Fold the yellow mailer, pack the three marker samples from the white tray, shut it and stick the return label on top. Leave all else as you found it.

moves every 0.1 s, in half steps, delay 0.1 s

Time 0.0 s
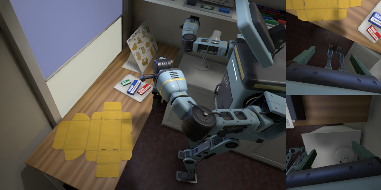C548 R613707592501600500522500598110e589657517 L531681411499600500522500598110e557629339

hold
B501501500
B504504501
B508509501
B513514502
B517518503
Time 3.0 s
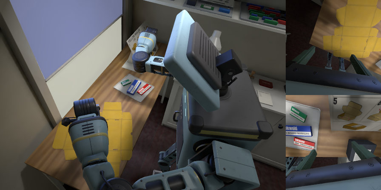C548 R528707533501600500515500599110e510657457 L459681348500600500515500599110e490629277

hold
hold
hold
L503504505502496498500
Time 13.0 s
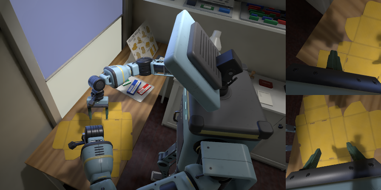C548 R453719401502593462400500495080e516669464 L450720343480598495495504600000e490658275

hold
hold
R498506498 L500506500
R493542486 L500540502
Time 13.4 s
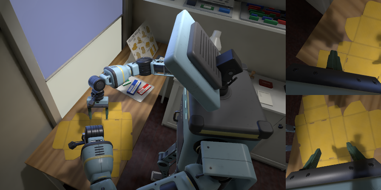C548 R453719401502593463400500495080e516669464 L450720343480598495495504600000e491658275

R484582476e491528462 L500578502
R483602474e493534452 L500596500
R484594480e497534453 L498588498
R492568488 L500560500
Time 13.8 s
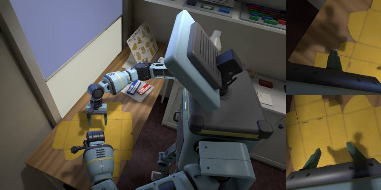C548 R450734397502593463400501495080e514675456 L450734343480598495495505600000e491665277

R499544496 L504536501
R500528502 L500520502
R502528500 L500520500
R500522500 L500512500
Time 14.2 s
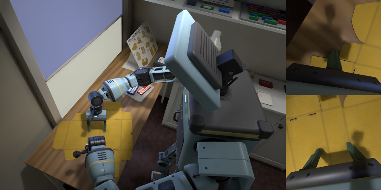C548 R449745396502593463400500495080e515679451 L450743343480598495495504600000e492669279

hold
L498502500
hold
hold
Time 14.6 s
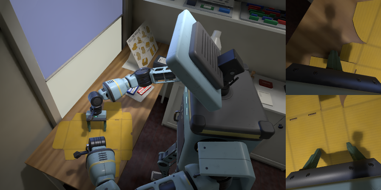C548 R449745396502593462400500495080e515679450 L450745343479598495495504600000e493670279

L495502503
R500524500 L494500509
L494500519
L493500527
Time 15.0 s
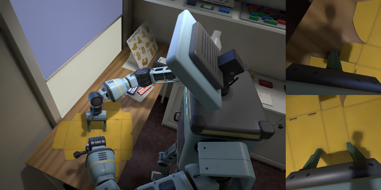C548 R449745396502593462400500495080e514679450 L450745344480598494495505600000e492670280

L494500521
hold
hold
L495492507
L494484509e494486501
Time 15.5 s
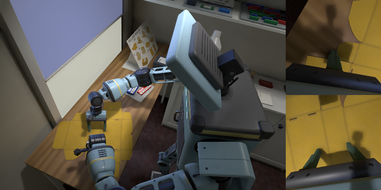C548 R449745396502593462400501495080e514679450 L450745346480598494495505600000e492671282

L495474513
L495466517
L495464524
L495468524506500501500
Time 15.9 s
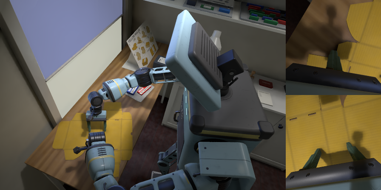C548 R449745396502593463400501495080e514679450 L450740347480598494495506600000e491668282

L495490503518500502500
L496516477530500502500
L497538473534500503500
L496542489530500502500
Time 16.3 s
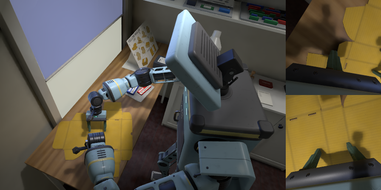C548 R449745396502593462400501495080e514679450 L450738347479598505495494600000e493668276

L496524511516500499500
L495500526506500499500
L495480534e488488520
L496468542500500502500
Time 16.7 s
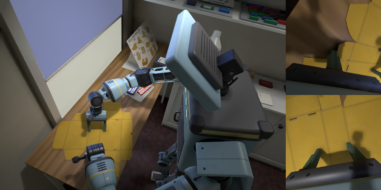C548 R449745396502593462400501495080e514679450 L450743347479596518495481598000e496672271

L495464554486502499500
L495468564476502499500
L497484569480500498500
L494496552
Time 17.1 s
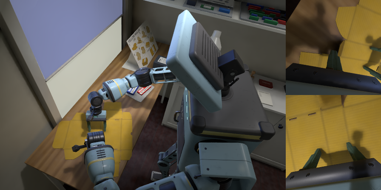C548 R449745396502593463400500495080e514679450 L449735356479597508496490599000e491667282

L496504540506500501500
L495514538518500502500
L497524536520500500500
R502516500500502500460 L496532532518500502500
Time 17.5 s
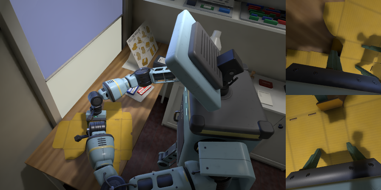C548 R449745396502593463400500495080e514679450 L449735366479597510495489599000e489669290

R501480506502518500460 L498540522512500500500
R501444516504538499460 L497538514e504514513
R495438534506552499460 L498522508
R496470552507558497460
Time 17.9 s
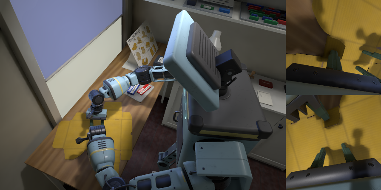C548 R449740398498593464400501509043e515678456 L448743371479596519495480598000e491674292

R493498564505562495472
R491502567505562495500e518492540 L502502498
R490502569505562495500e517490536 L504468493496500499500
R492502572507562495500e517492530 L501430486490500500500
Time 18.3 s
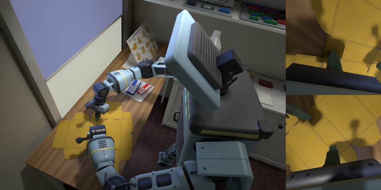C548 R447736410485595473415501552000e520675466 L448743371478596519495480598000e491674292

R492504570507560495500e514496523 L502412472482500498500
R492506570505560495500e511496518 L503422462478504498540
R492506570505562495500 L503454484485526501540
R491508566507562495500 L503484515497550505540
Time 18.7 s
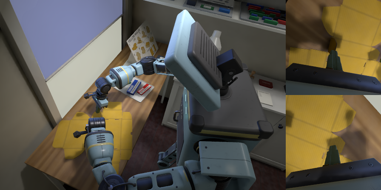C548 R445736426478597486447500585000e523674472 L448726366478597508497491600005e488663290

R494534550507562495500 L504502529501562506540
R496554530507556495500 L502504531503564507540
R499550514505534497500 L502502531505564507532
R501534504 L504502531505564507500e498496502
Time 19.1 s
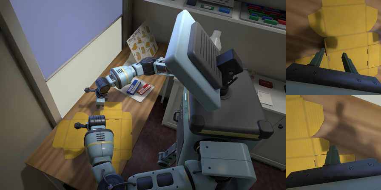C548 R444741437479598501490496599000e523676471 L449724371479596516538493592062e488662290

R502524500500502500500 L504502531505562507500
R500520500 L504502531504562509500
R500514500 L502504529502564509500
L501510527503564507500
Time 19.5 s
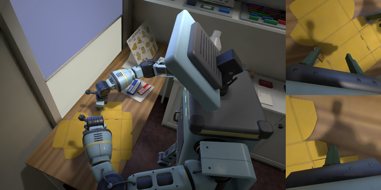C548 R444746438479598503495496600000e523678469 L450724377484594529577494564080e487662291

L501516527503562507500
L501528525505560507500
L500562518503550507500
L500592510501538504500e510542531
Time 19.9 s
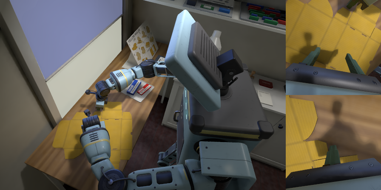C548 R444746438479598503495496600000e523678469 L451727383494593536597498522080e488665295

L501576506502520502500
L498544502
L496530499
L498528500
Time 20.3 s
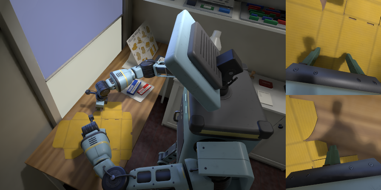C548 R444746438479598503495496600000e523678469 L451742385499593538600500505080e490673300

L500522500
hold
L500522500
hold
R500514498
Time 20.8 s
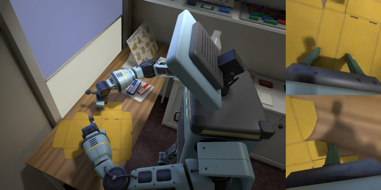C548 R444746438479598503495495600000e523678469 L450744385498592538600500505080e490674300

R503508495
R506502489
R506502479
R503502474
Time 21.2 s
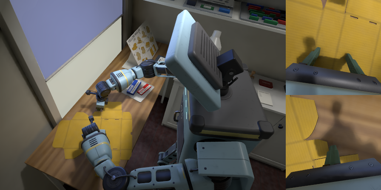C548 R445746437479598504495495600000e523678469 L450744385498592538600500505080e490674300

R500502480
hold
hold
R498494487496500499500
R498486489
